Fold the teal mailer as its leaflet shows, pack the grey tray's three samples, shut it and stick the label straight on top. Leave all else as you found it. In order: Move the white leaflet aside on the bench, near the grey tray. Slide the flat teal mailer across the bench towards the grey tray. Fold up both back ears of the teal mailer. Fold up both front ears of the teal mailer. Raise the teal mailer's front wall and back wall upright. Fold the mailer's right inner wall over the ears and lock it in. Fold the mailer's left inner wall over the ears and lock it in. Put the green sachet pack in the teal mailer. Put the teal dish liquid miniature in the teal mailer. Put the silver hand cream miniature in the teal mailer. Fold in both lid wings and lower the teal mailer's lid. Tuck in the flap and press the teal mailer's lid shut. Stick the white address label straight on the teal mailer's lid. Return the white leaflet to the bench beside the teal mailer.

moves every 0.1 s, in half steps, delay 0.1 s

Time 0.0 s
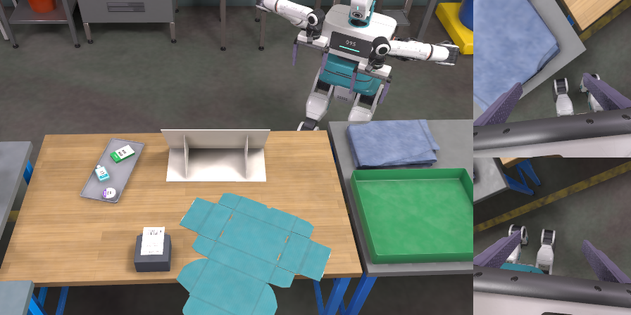C548 R595828689500600500412500547128e545773744 L654831641500600500412500547128e728776645

hold
E508501
E530503
E561506
E594510
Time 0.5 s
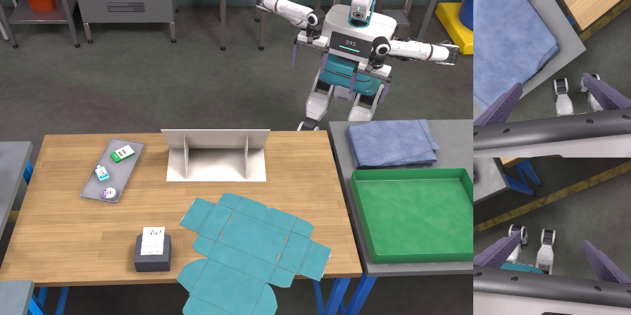C548 R595828689500600500412500547128e545773744 L654831641500600500412500547128e728776645

E621513
E639514
E646515
E641514
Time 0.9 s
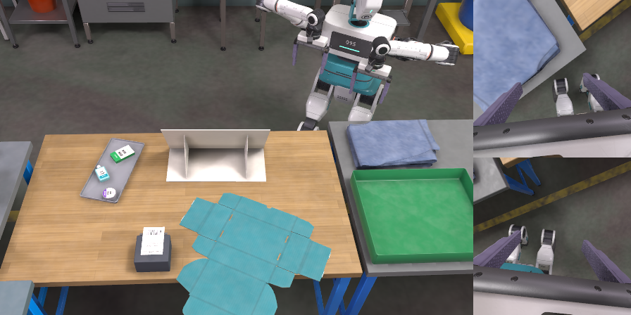C548 R595828689500600500412500547128e545773744 L654831641500600500412500547128e728776645

E623513
E596510
E561506
hold
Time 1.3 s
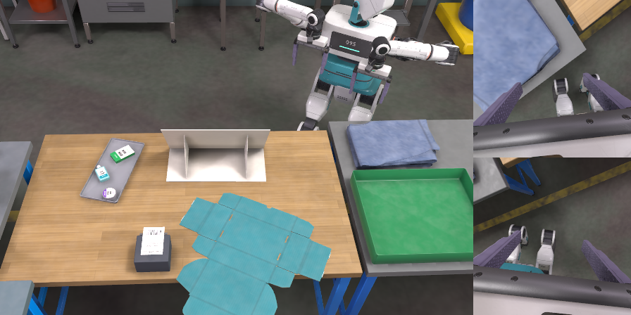C548 R595828689500600500412500547128e545773744 L654831641500600500412500547128e728776645

hold
hold
hold
hold
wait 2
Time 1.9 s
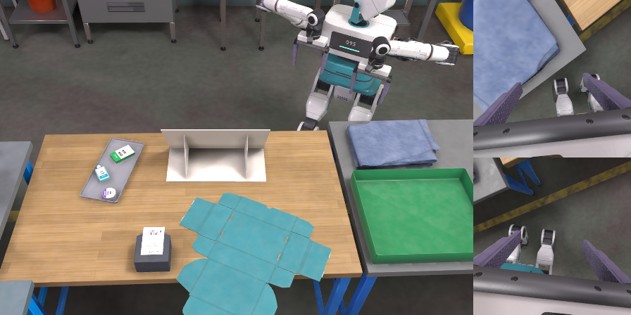C548 R595828689500600500412500547128e545773744 L654831641500600500412500547128e728776645

E490501
E467504
E436507
E403510
E377513
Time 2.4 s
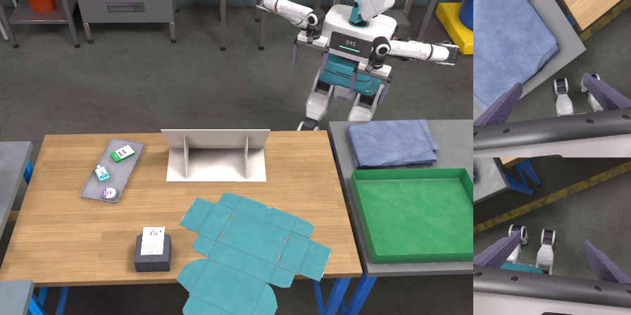C548 R595828689500600500412500547128e545773744 L654831641500600500412500547128e728776645

E360515
E354515
E361514
E379512
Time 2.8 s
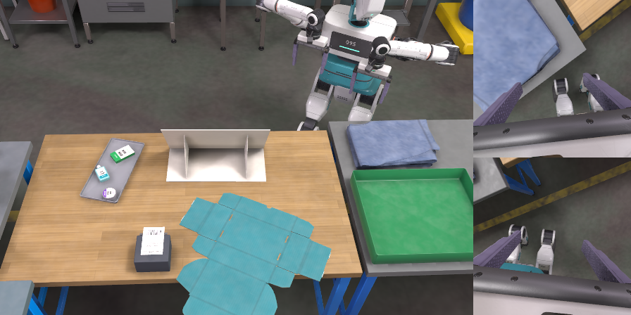C548 R595828689500600500412500547128e545773744 L654831641500600500412500547128e728776645

E407510
E442506
hold
hold
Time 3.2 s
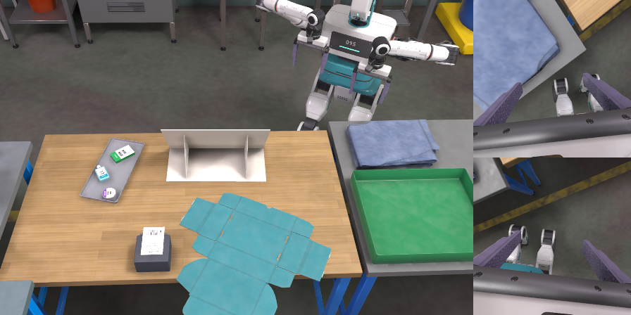C548 R595828689500600500412500547128e545773744 L654831641500600500412500547128e728776645

hold
hold
hold
hold
R471510459489498506460
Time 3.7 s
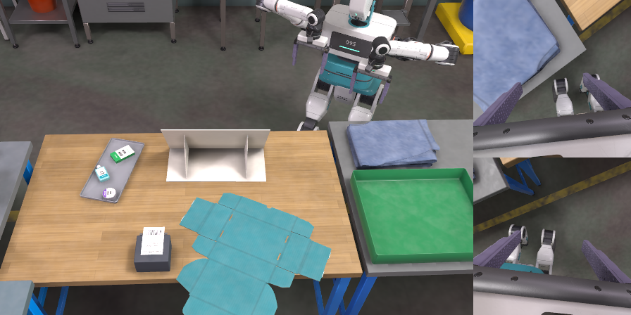C548 R595828689500600500412500547128e545773744 L654831641500600500412500547128e728776645

R440522416476496510460
R430526401473496512460e488520495
R430526401473496512500e491516496
R429524399471496513500e490520494
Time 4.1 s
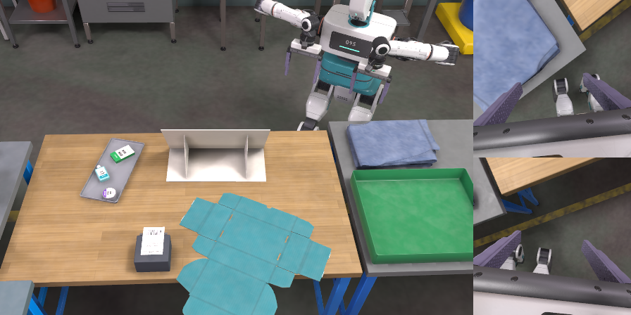C548 R581833670492598482410501544111e543777742 L654830641500600500412500547128e728776645

R429524400471496513460e489526492
R429524399471496513460e490528489
R429524399471496513460e492526489
R429524400471496513460
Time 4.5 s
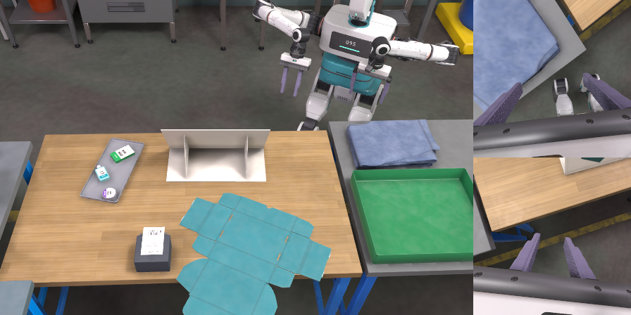C548 R565838648485591462409501541031e541782740 L654831641500600500412500547128e728776645

R430526401471496513469
R430526401471496513500
R429524400471496513500
R429524400471496513500
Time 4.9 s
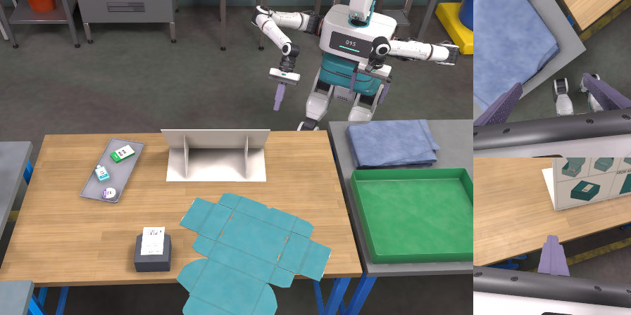C548 R550844626478580444407501538000e540790735 L654831641500600500412500547128e728776645

R430524401468496512500e502538470
R430524401468496512500e506538468
R435522407473496512500
R460514442482498509500
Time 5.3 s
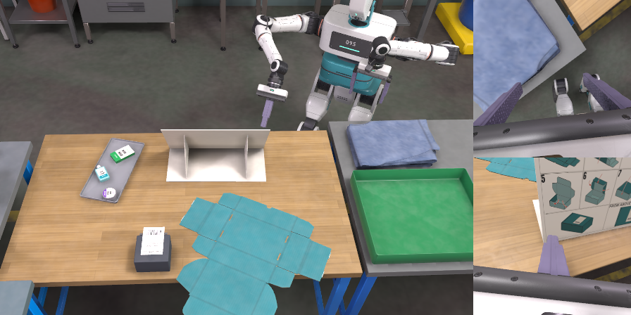C548 R535849605473564428406500535000e541799727 L654831641500600500412500547128e728776645

hold
hold
R498498501
R499500498
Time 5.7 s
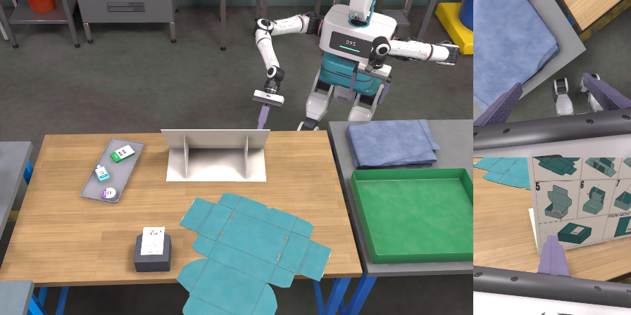C548 R533850603472562426406499535000e542800726 L654831641500600500412500547128e728776645

R499500494
R502500490
R501500488
R501500488
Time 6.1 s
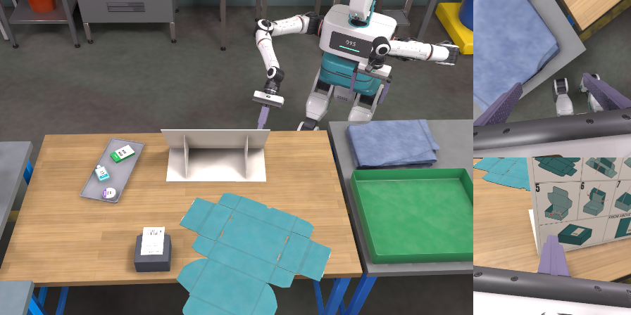C548 R533850601472561426406500535000e543800725 L654831641500600500412500547128e728776645

R499500489
R501500488
R501500488
R502500490
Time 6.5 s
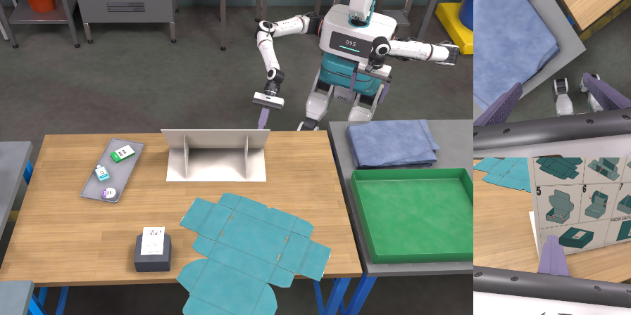C548 R533850598472561426406500535000e544801722 L654831641500600500412500547128e728776645

R502500490
R501500488
R501500488
R499500489
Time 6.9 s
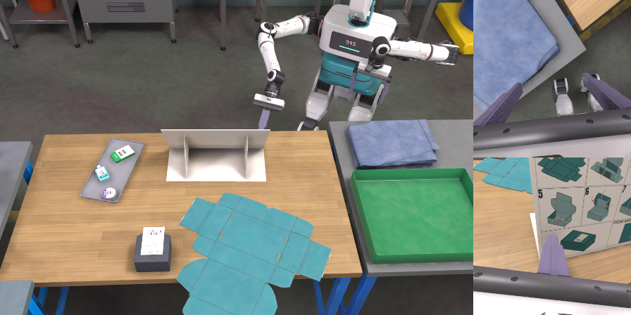C548 R534850596472561426406499535000e546801720 L654831641500600500412500547128e728776645

R501500488
R501500488
R501500488
R499500489
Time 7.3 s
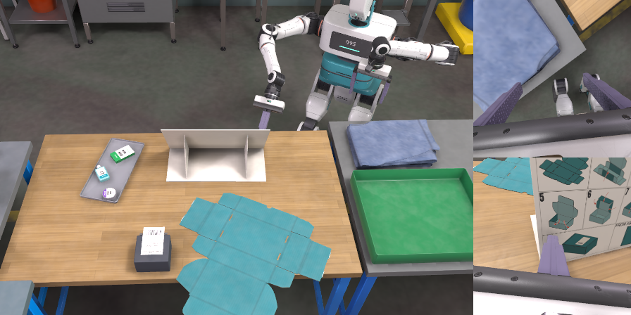C548 R534850593472561426406500535000e547802718 L654831641500600500412500547128e728776645

R502500490
R501500488
R501500488
R499500489
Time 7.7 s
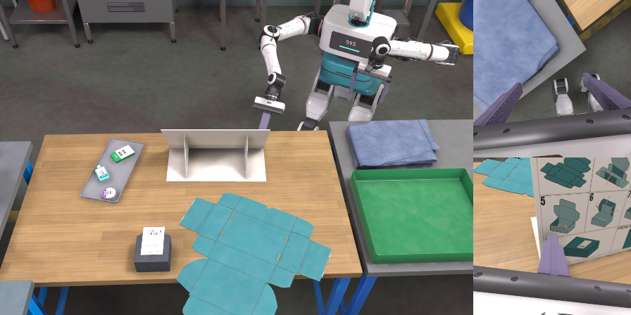C548 R534850591472562426406500535000e549803716 L654831641500600500412500547128e728776645

R502500490
hold
hold
R499500498
hold
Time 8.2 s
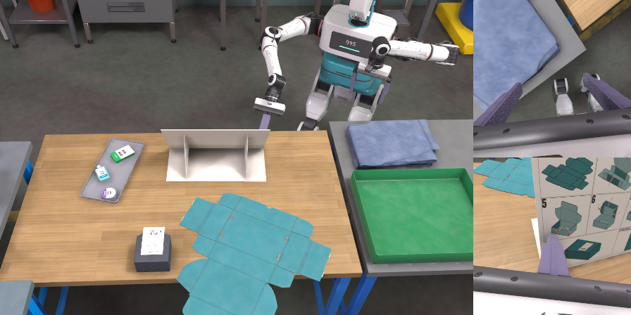C548 R534850590472561426406500535000e550803714 L654831641500600500412500547128e728776645

R500500500
R499494507 L503494496498500501460
R498470539 L518462479489500506460
R500444572503504496540 L534426462481500510460
R512434584513522477540 L540408456475500513500
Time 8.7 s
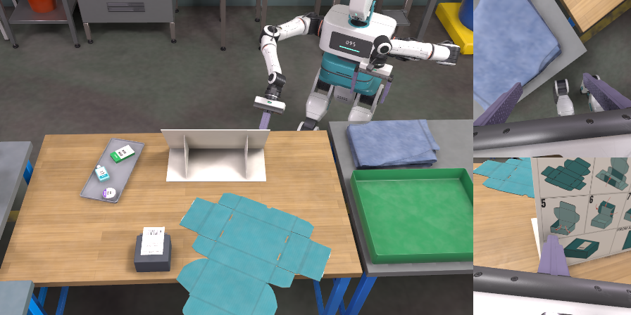C548 R533846595472562426406500535000e545798722 L657825637497600494412500547128e733775648

R529438577524540460540 L540408452473500514460e547484529
R539440574531548452540 L541410449475500513460e543484530
R544440579533550451540 L542410451474498511460
R547440577533550451535 L540410452474498511460
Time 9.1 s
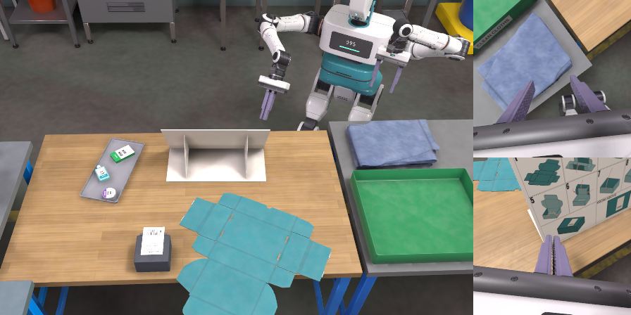C548 R540832612474581447423516562025e549787722 L666804627487596476412500547053e743772653

R551440575532550449500 L538416455477500512460
R553440576532550449500 L524450472486500507476
R557442574533550451500 L508484489
R562444571533550451500 L499500498
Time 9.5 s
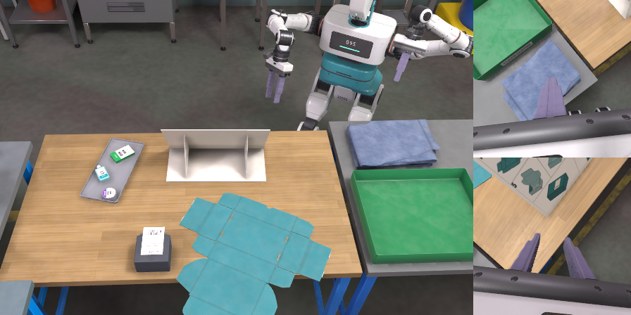C548 R550819629493596474460521589050e560780715 L673790619480591463412500547000e747772656

R565448568531548452500
R555460553523536463500
R542474537517526473500
R534480530516522478500e521482498
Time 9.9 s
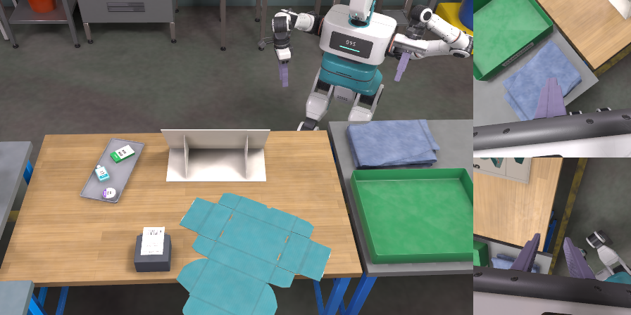C548 R563809641518598492495509599050e567777711 L673790619480591463411500547000e746772656

R533480528514520479500e520470508
R538472530514522479500e513470516
R557466540520532469500e492468531
R576460550525540457500e467466553
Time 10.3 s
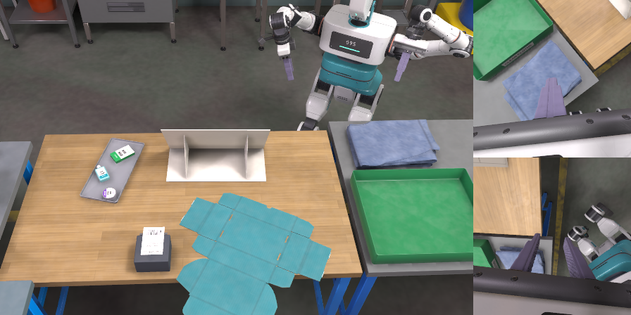C548 R571803648533594498513497599050e569770715 L672790619480591463411500547000e746772656

R592456555528546454500
R606452555529548451500
R620452552530550450500
R622456547530548450500
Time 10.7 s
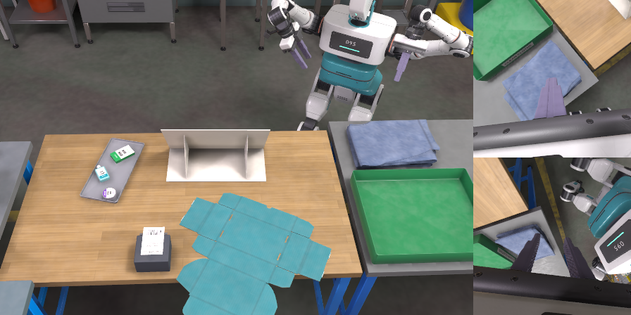C548 R592794660563577499541468585050e558764734 L672790619480591463412500547000e746772656

R582470531519530467500
R532488513507510487500
hold
R502500499
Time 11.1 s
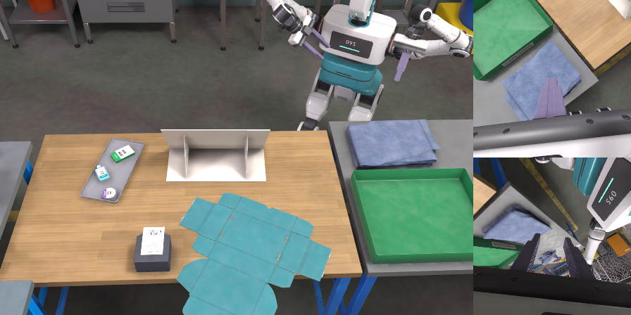C548 R606789665576565495548450572050e554763741 L672790619480591463411500547000e746772656

hold
B502500496
B506500489
B510500480
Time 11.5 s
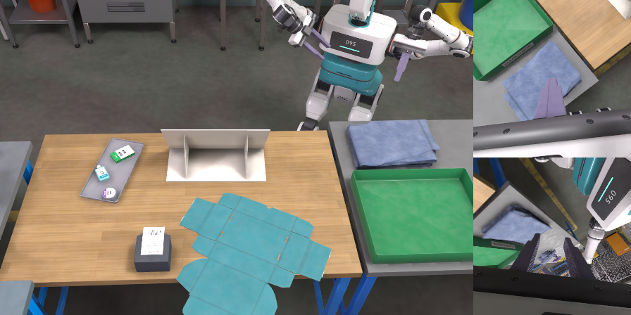C548 R605789665576564494548450572050e553763742 L671790619480591463412500547000e745772654

B514500472
R498500501 L497500499 B518499464
B522499456
B525499449
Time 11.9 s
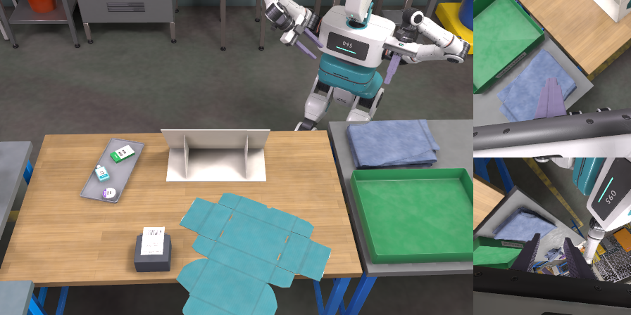C548 R594789665575565487554450567050e549763748 L655790613477591465417500555000e730772639

B528499443
R498500501500502500500 B531498437
L497500500 B534498432
B536497427
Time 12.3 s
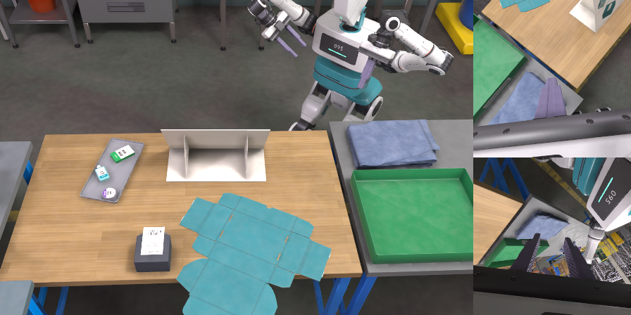C548 R572789669571564473566450556050e543763759 L623790606471591470428500570000e700772617

B538497424
L499500502 B539497422
B539497420
B540497419
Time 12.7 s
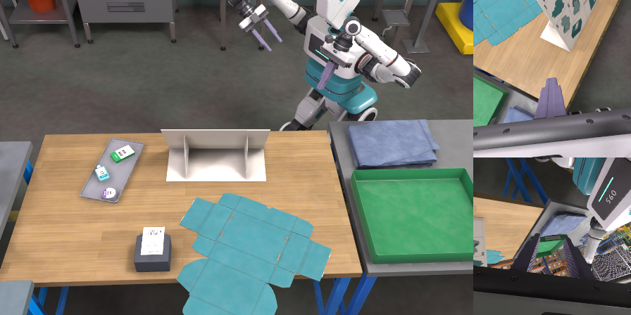C548 R546789679563564457578450538050e539763774 L580790606465591478447500585000e657772599

B540497420
B539497421
B538497423
B537498426
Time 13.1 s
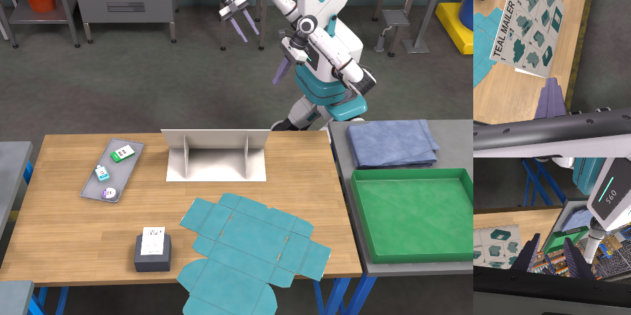C548 R522789696551564443584450518050e539763790 L537790617460591487469500595000e610772591

B535498430
B532498434
B529498439
B527498445
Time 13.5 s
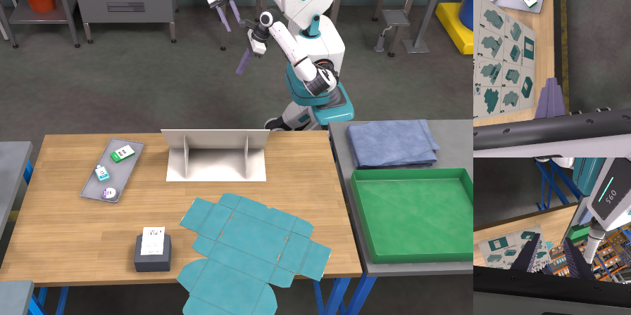C548 R505789715537564433586450500050e541763803 L503790635459591496490500599000e571772594

L502500498 B524499453
R500500498 B520500460
B516500467
B512500475
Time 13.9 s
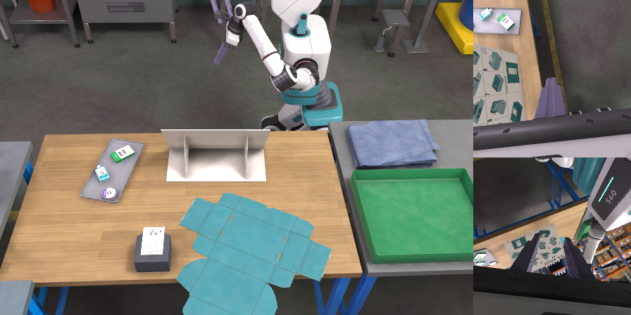C548 R497789729528564429585450488050e544763810 L484790650458591502504500600000e546772599

B508500484
R500500498500498500500 L502500496 B504500493
B504500501
B510500508
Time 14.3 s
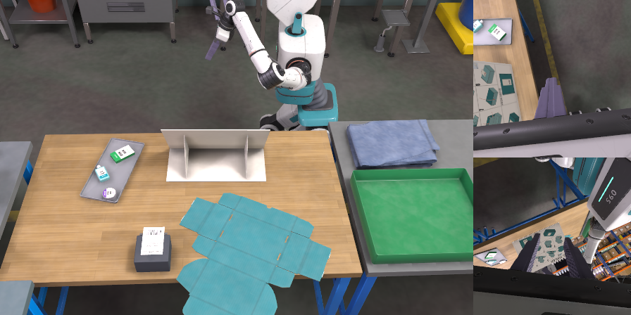C548 R494789734525564428585450485050e544763811 L478790654458591503508500600000e541772600

B521500515
L496502500500500500500 B532500521
R496502498 B541501527
B548502533
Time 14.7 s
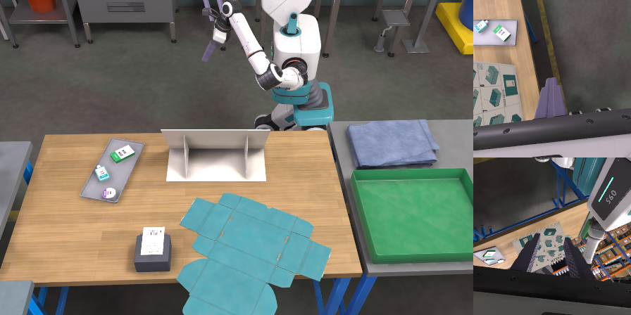C548 R483789729529564429586450489050e525763809 L471790649458591501503500600000e535772598

L500500498 B555502538
B560502541
B563502543
B566503545
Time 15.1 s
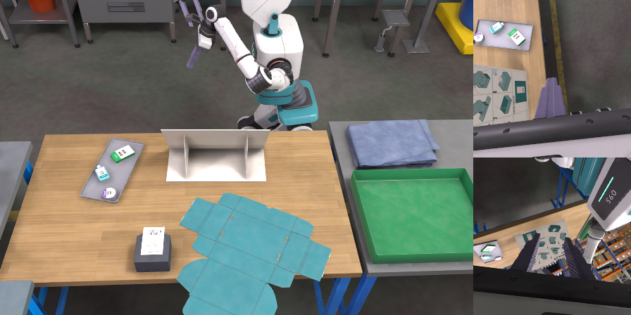C548 R457789716537564433586450500050e488763799 L455790635458591496491500600000e524772592

B567503546
B566503546
B563503544
B560502541
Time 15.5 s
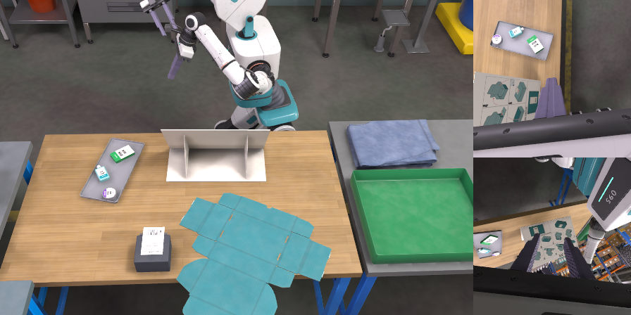C548 R428789696546564439585450512050e447763784 L437790616459591490477500597000e512772583

B555502538
B548502534
B540501528
B532500522
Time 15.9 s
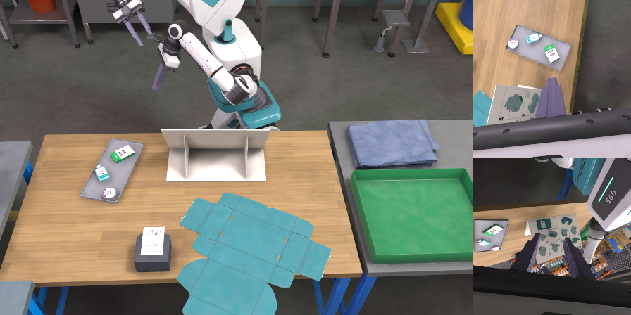C548 R408789678553564445584449521050e418763768 L426790599460591486466500594000e505772576

B523500516
L499500502 B513500509
B504500504
R503498503 B501500507
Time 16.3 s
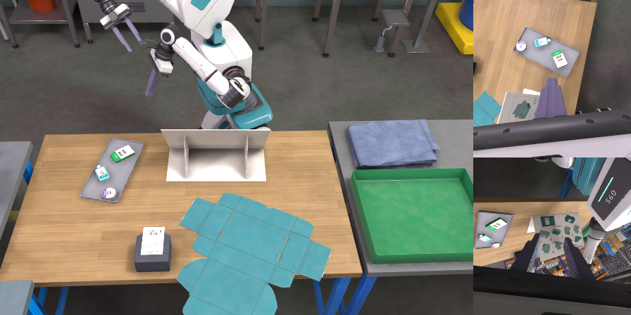C548 R400789671555564447583449525050e410763763 L422791593461591484462500593000e502772573

B504500517
B508500528
R497502497 L501502498 B510501537
L503500499 B512501546
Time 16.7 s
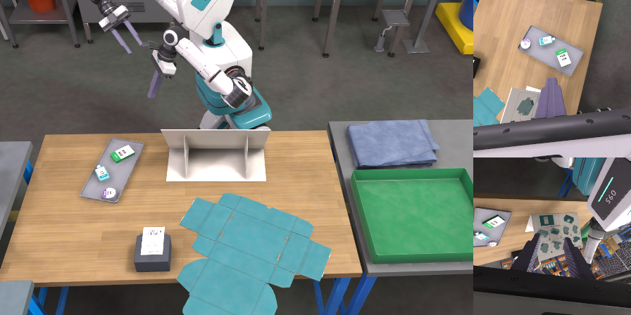C548 R401789664558564450581450530050e403763755 L427790588462591482457500590000e510772573

B514501554
R501500498 B516500562
L501500498 B517501567
R501500498 B518501572
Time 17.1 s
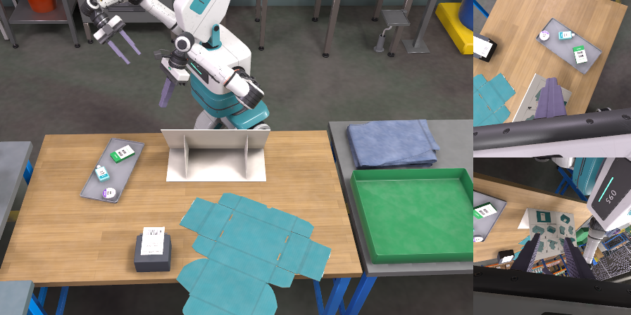C548 R402789644566564461574450544050e388763732 L442790573466591475442500581000e527772573

B519501575
B520501578
R500500500 B520502578
B520502578
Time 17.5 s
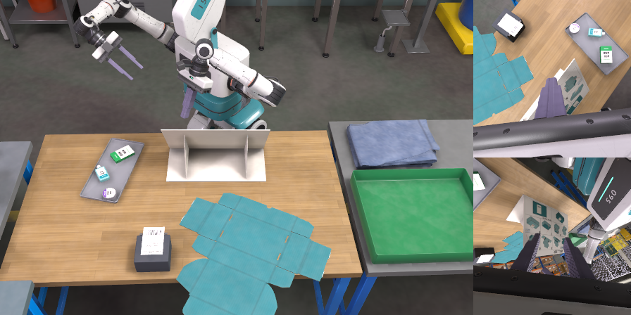C548 R410789618573564478562450560050e376763700 L465790559472591468424500565000e548772579

B519501576
B518501573
B517501568
B516501562
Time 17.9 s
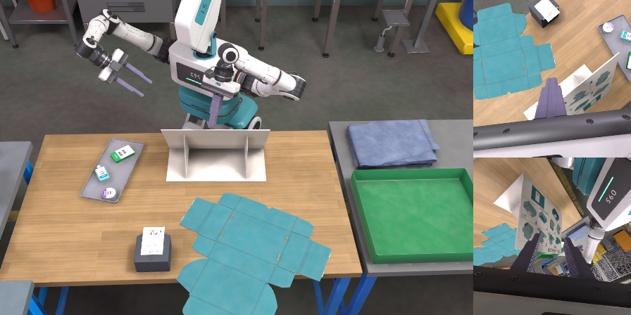C548 R424789596576564496547450573050e371763668 L491790550480591463411500546000e566772589

B515501556
L498500501 B513501548
B510500539
R499500503 B507500530
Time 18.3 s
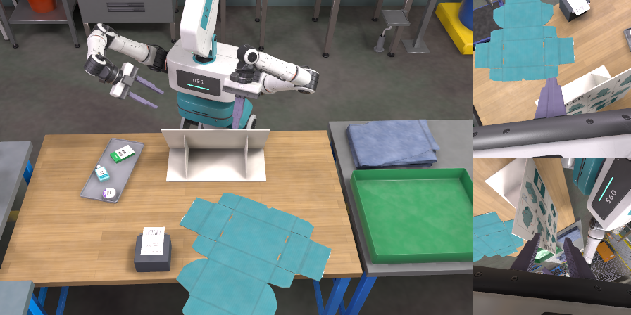C548 R436789581576564508534449579050e372763646 L510790548487591460405500531000e577772597

B505500521
L498500501 B502500510
R498500501 L498500499
B500500501
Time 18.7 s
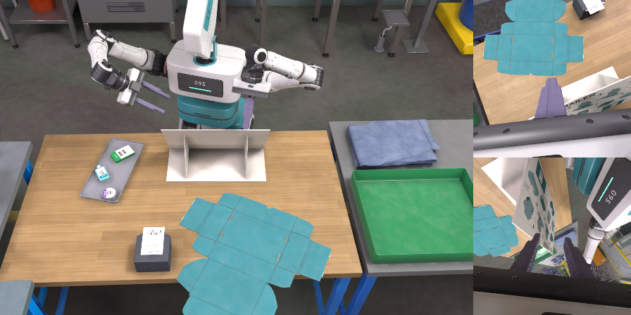C548 R441789578576564512530450581050e373763641 L516790548489591459403500526000e580772600

B501500503
B502500505
B502500506
B502500508
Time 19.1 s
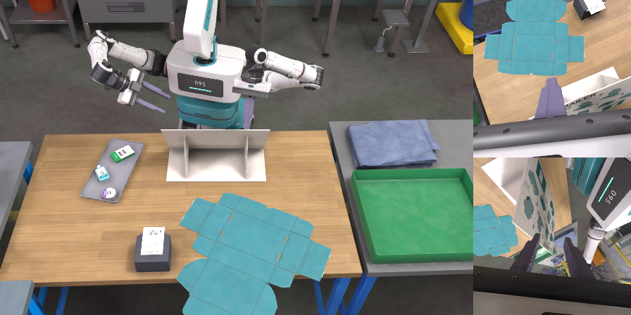C548 R441789577575564513529450581050e373763639 L517790548490591459403500525000e580772600

B502500509
B503500510
B503500511
B503500512
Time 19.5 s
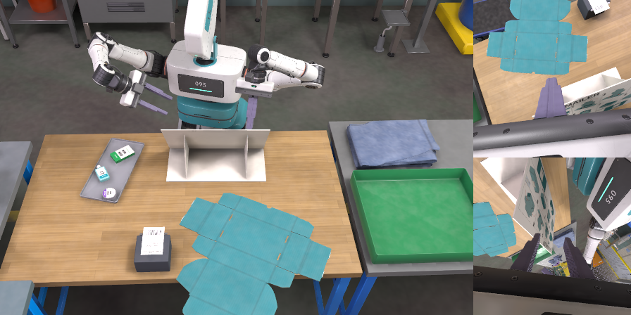C548 R444789575575564515527450582050e374763635 L520790548491591459402500522000e582772602

B503500513
B504500515
B504500516
R500500498 B504500516
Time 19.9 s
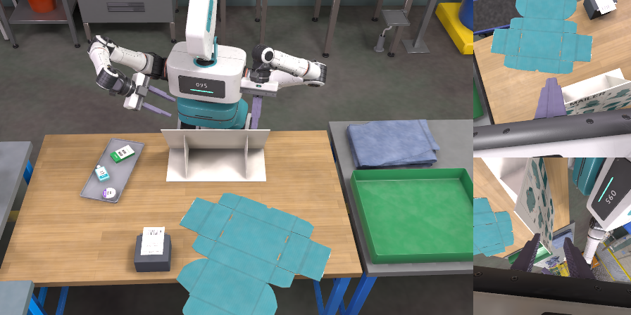C548 R448789572574564518523450583050e375763628 L525790548492591458402500518000e585772606

B504500516
B504500516
B504500517
B505500518
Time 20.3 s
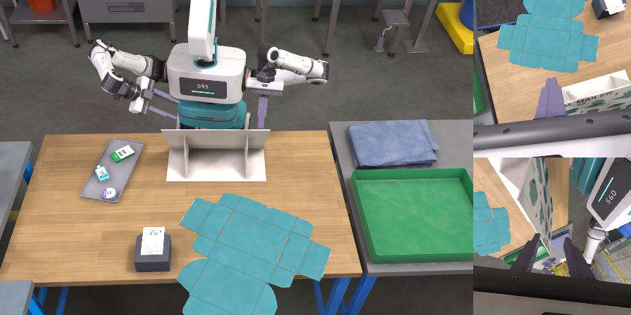C548 R452789569573564522519450584050e377763621 L531790549495591458401500513000e588772609

B505500518
R500500500 B504500517
B504500516
B504501516
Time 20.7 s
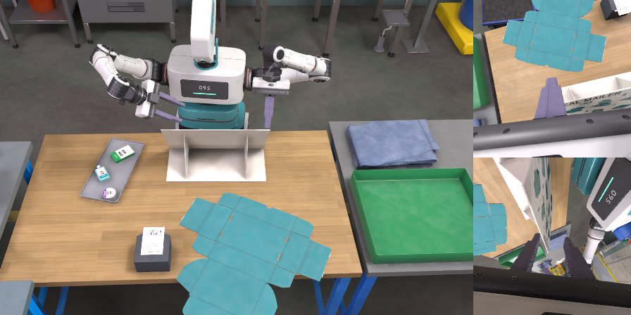C548 R458789565572564526515450585050e380763614 L537790550497591458400500508000e591772613

B504501516
B504500516
B504499515
B504500514
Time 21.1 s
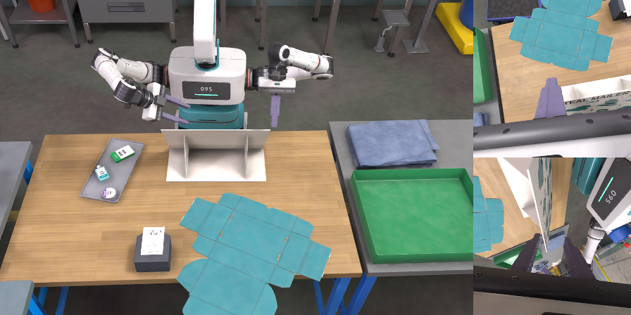C548 R463789563571564529510450586050e382763608 L543790551499591458400500503000e593772617

B503500513
B503500512
B503500511
B503500509
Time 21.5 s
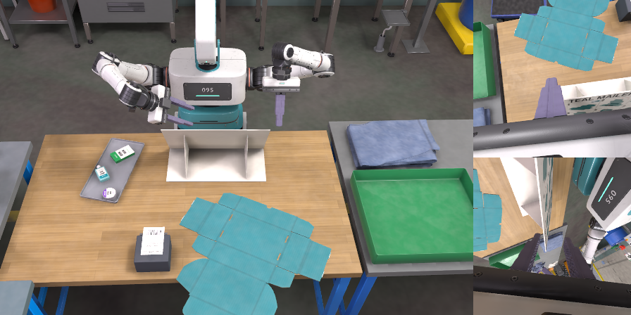C548 R467789561570564532507450586050e385763603 L547790552501591458400500499000e595772620

B502500508
B501500507
B501500506
B501500504
